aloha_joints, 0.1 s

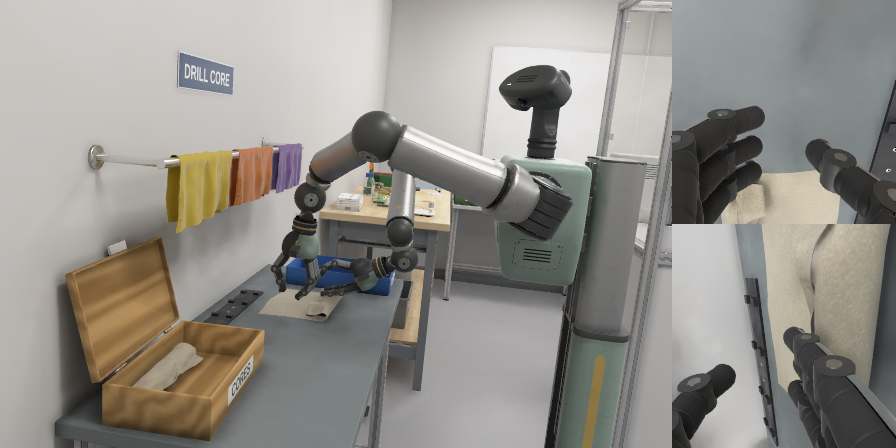R joints 99 23 -132 124 -62 -76 10, 569 -137 64, 89 2 -46, -46 -2 -89, 42, tips 0 -45 146, 23 9 156, 0 15 156, -23 9 155. L joints 113 18 -120 89 -65 15 -18, 607 102 117, 13 0 -99, 99 2 13, 31, tips 0 25 145, 23 -23 147, 0 -23 146, -23 -23 146. Torso joints 697. Base. Camera 209 1459 534, 21 -96 -17, -97 -23 7
[1.969, 0.306, -2.097, 1.548, -1.133, 0.262, -0.320, 0.24, 0.000, 0.025, 0.145, 0.023, -0.023, 0.147, 0.000, -0.023, 0.146, -0.023, -0.023, 0.146, 1.721, 0.395, -2.308, 2.165, -1.084, -1.330, 0.178, 0.33, 0.000, -0.045, 0.146, 0.023, 0.009, 0.156, 0.000, 0.015, 0.156, -0.023, 0.009, 0.155, 0.697, 0.000, 0.000, 0.000]

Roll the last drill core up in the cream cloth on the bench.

[1.969, 0.305, -2.097, 1.547, -1.133, 0.262, -0.320, 0.24, 0.000, 0.025, 0.145, 0.023, -0.023, 0.147, 0.000, -0.024, 0.146, -0.023, -0.024, 0.147, 1.720, 0.384, -2.320, 2.157, -1.071, -1.330, 0.178, 0.32, 0.000, -0.042, 0.145, 0.023, 0.009, 0.155, 0.000, 0.016, 0.157, -0.023, 0.008, 0.155, 0.697, 0.000, 0.000, 0.000]
